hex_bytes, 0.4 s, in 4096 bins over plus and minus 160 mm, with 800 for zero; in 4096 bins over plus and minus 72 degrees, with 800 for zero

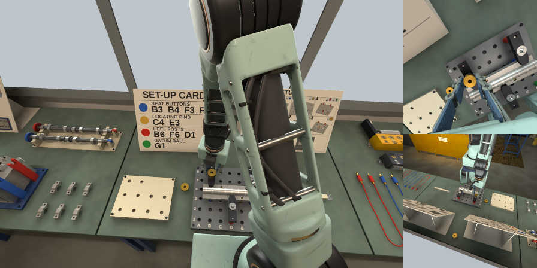R 42 676 361, 0 100 1, 95 0 -30, 33. Base. Camera 786, 0 77 63, 100 0 0

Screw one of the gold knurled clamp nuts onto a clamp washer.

80480C803806806CEAD55800800800
